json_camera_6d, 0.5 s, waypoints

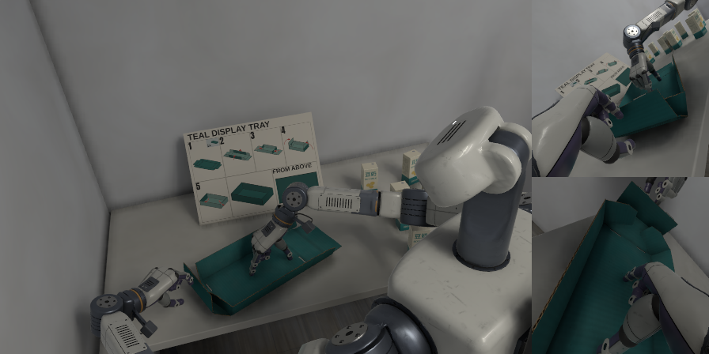R 12 251 1369, 9 82 57, -91 30 -29, 75, tips 15 -16 121, 15 105 124, 6 44 74, -10 40 66, -21 39 60. L -206 291 1221, 43 39 82, -44 88 -19, 22, tips 15 -21 125, 15 -73 125, 6 -44 75, -10 -40 66, -21 -39 60. Base. Camera 987, -11 -82 -56
{"right": {"position": [0.012, 0.251, 1.369], "rotation": [0.412, 0.486, -0.771, -0.906, 0.305, -0.293], "gripper": 0.075, "thumb": [0.015, -0.016, 0.121], "index": [0.015, 0.105, 0.124], "middle": [0.006, 0.044, 0.074], "ring": [-0.010, 0.040, 0.066], "little": [-0.021, 0.039, 0.060]}, "left": {"position": [-0.206, 0.291, 1.221], "rotation": [0.793, 0.272, -0.546, -0.435, 0.879, -0.194], "gripper": 0.022, "thumb": [0.015, -0.021, 0.125], "index": [0.015, -0.073, 0.125], "middle": [0.006, -0.044, 0.075], "ring": [-0.010, -0.040, 0.066], "little": [-0.021, -0.039, 0.060]}, "base": [0.000, 0.000, 0.000]}

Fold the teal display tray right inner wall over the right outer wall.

{"right": {"position": [0.018, 0.269, 1.382], "rotation": [0.410, 0.475, -0.779, -0.906, 0.310, -0.287], "gripper": 0.060, "thumb": [0.014, -0.008, 0.123], "index": [0.018, 0.091, 0.127], "middle": [0.006, 0.044, 0.074], "ring": [-0.010, 0.040, 0.067], "little": [-0.021, 0.039, 0.060]}, "left": {"position": [-0.181, 0.294, 1.249], "rotation": [0.793, 0.267, -0.548, -0.432, 0.880, -0.196], "gripper": 0.022, "thumb": [0.015, -0.020, 0.124], "index": [0.015, -0.072, 0.126], "middle": [0.006, -0.044, 0.074], "ring": [-0.010, -0.040, 0.067], "little": [-0.021, -0.039, 0.059]}, "base": [0.000, 0.000, 0.000]}
